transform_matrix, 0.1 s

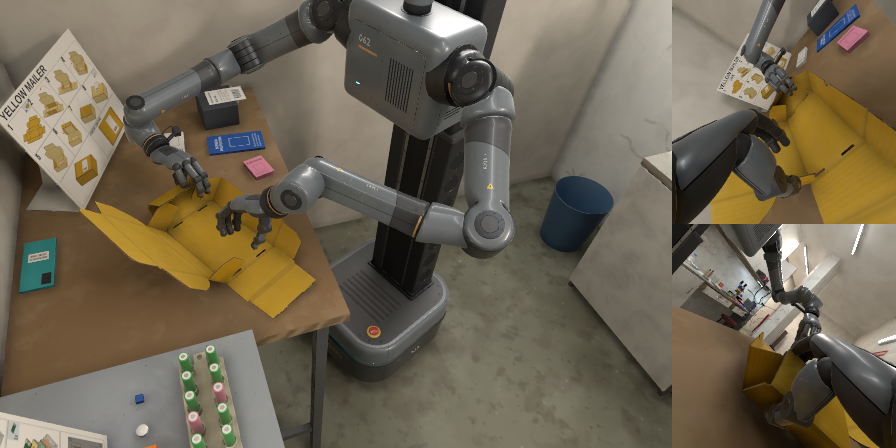R 518 -237 863, 1 59 -81, -15 80 58, 57, tips 16 8 123, 27 82 124, 6 82 124, -13 41 61. L 536 13 925, 31 -4 -95, -17 98 -10, 46, tips 17 -15 123, 26 -78 124, 6 -78 124, -15 -79 121. Base. Camera 908 673 1743, -48 -49 -72, -75 66 5
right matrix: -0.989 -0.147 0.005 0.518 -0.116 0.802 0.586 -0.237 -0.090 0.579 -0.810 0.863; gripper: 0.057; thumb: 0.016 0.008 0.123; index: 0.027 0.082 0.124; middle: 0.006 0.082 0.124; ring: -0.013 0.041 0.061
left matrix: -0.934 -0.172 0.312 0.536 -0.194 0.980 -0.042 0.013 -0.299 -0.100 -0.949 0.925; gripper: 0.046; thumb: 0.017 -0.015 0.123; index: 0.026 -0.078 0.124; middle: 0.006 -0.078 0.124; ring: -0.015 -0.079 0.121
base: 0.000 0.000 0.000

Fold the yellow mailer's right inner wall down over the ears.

right matrix: -0.989 -0.148 0.005 0.518 -0.117 0.802 0.585 -0.237 -0.091 0.578 -0.811 0.864; gripper: 0.042; thumb: 0.017 0.013 0.123; index: 0.027 0.080 0.124
left matrix: -0.953 -0.178 0.244 0.554 -0.191 0.981 -0.031 0.014 -0.234 -0.076 -0.969 0.916; gripper: 0.043; thumb: 0.017 -0.018 0.123; index: 0.026 -0.076 0.124; middle: 0.006 -0.076 0.124; ring: -0.015 -0.076 0.121
